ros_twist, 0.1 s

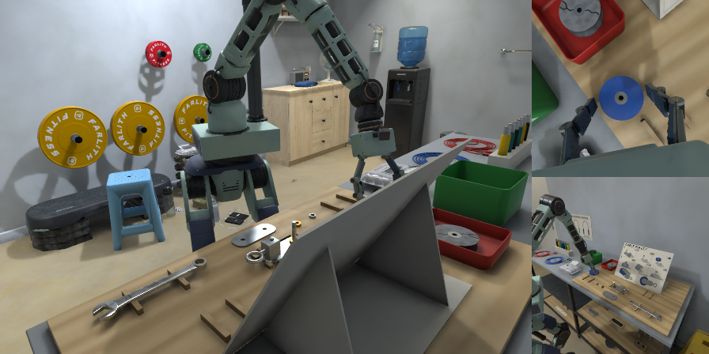R 488 292 43, 34 0 -94, 1 -100 0, 105. Base. Camera 1168 -242 424, -89 29 -35, 32 95 -4

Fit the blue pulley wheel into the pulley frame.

twist: {linear: {x: -0.004, y: 0.005, z: -0.015}, angular: {x: 0.00, y: 0.00, z: 0.00}}
gripper: {position: 0.105}
cmd_vel: {linear: {x: 0.000, y: 0.000}, angular: {z: 0.00}}
